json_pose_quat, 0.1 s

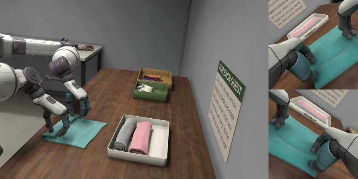R 669 -136 839, 0 2 -100, 100 -7 0, 29, tips 21 33 153, 30 83 155, 6 82 155. L 696 44 840, 0 -2 -100, -98 22 0, 29, tips 22 -33 153, 30 -82 154, 6 -83 154. Base. Camera 1093 -1069 1402, -10 94 -33, 99 14 9
{"right": {"position": [0.669, -0.136, 0.839], "rotation": [0.006, -0.730, -0.684, -0.009], "gripper": 0.029, "thumb": [0.021, 0.033, 0.153], "index": [0.030, 0.083, 0.155], "middle": [0.006, 0.082, 0.155]}, "left": {"position": [0.696, 0.044, 0.840], "rotation": [0.007, 0.625, -0.781, 0.008], "gripper": 0.029, "thumb": [0.022, -0.033, 0.153], "index": [0.030, -0.082, 0.154], "middle": [0.006, -0.083, 0.154]}, "base": [0.000, 0.000, 0.000]}

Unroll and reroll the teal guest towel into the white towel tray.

{"right": {"position": [0.679, -0.135, 0.840], "rotation": [-0.030, -0.726, -0.687, -0.027]}, "left": {"position": [0.705, 0.044, 0.840], "rotation": [-0.025, 0.628, -0.777, 0.030], "index": [0.030, -0.083, 0.154]}}
